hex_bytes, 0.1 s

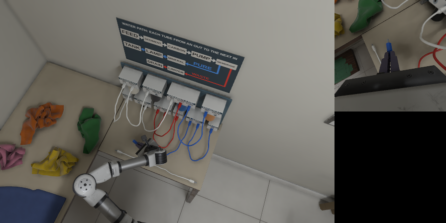R -165 1423 431, -54 70 47, 65 0 76, 4. Base. Camera 1535, -1 91 40, 100 1 0

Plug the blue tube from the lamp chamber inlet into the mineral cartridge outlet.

7F58716E577B81787FFF5800800800
